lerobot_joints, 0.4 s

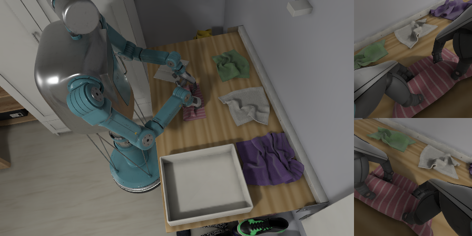R joints 26 10 -45 86 18 -71 55, 429 -16 809, -30 33 -90, 94 -6 -33, 38, tips 15 20 125, 21 72 126, 5 73 126. L joints 20 15 -34 90 23 -69 37, 434 84 807, -29 -29 -91, -96 6 29, 37, tips 15 -21 124, 21 -73 125, 5 -72 126. Torso joints 391. Base. Camera 328 -798 1915, 1 55 -84, 98 -18 -11
{"right_j1.pos": 25.5, "right_j2.pos": 9.6, "right_j3.pos": -44.6, "right_j4.pos": 85.6, "right_j5.pos": 18.3, "right_j6.pos": -71.4, "right_j7.pos": 55.3, "right_grip.pos": 40, "right_thumb_x.pos": 14.9, "right_thumb_y.pos": 19.7, "right_thumb_z.pos": 124.7, "right_index_x.pos": 21.4, "right_index_y.pos": 72.4, "right_index_z.pos": 125.5, "right_middle_x.pos": 4.6, "right_middle_y.pos": 73.3, "right_middle_z.pos": 125.7, "left_j1.pos": 20.0, "left_j2.pos": 15.1, "left_j3.pos": -34.0, "left_j4.pos": 89.8, "left_j5.pos": 23.5, "left_j6.pos": -69.3, "left_j7.pos": 37.1, "left_grip.pos": 38, "left_thumb_x.pos": 15.3, "left_thumb_y.pos": -21.0, "left_thumb_z.pos": 124.2, "left_index_x.pos": 21.3, "left_index_y.pos": -72.7, "left_index_z.pos": 125.3, "left_middle_x.pos": 4.5, "left_middle_y.pos": -72.4, "left_middle_z.pos": 125.5, "t1.pos": 390.6, "forward.pos": 0.0, "left.pos": 0.0, "turn_left.pos": 0.0}

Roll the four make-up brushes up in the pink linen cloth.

{"right_j1.pos": 25.2, "right_j2.pos": 9.6, "right_j3.pos": -45.0, "right_j4.pos": 85.7, "right_j5.pos": 16.3, "right_j6.pos": -69.6, "right_j7.pos": 55.7, "right_grip.pos": 35, "right_thumb_x.pos": 14.8, "right_thumb_y.pos": 23.5, "right_thumb_z.pos": 124.2, "right_index_x.pos": 21.4, "right_index_y.pos": 72.4, "right_index_z.pos": 125.5, "right_middle_x.pos": 4.7, "right_middle_y.pos": 71.3, "right_middle_z.pos": 125.7, "left_j1.pos": 20.2, "left_j2.pos": 14.9, "left_j3.pos": -34.0, "left_j4.pos": 89.1, "left_j5.pos": 23.0, "left_j6.pos": -67.8, "left_j7.pos": 36.8, "left_grip.pos": 38, "left_thumb_x.pos": 15.4, "left_thumb_y.pos": -21.5, "left_thumb_z.pos": 124.1, "left_index_x.pos": 21.3, "left_index_y.pos": -72.0, "left_index_z.pos": 125.2, "left_middle_x.pos": 4.5, "left_middle_y.pos": -72.1, "left_middle_z.pos": 125.5, "t1.pos": 390.5, "forward.pos": 0.0, "left.pos": -0.2, "turn_left.pos": 0.0}
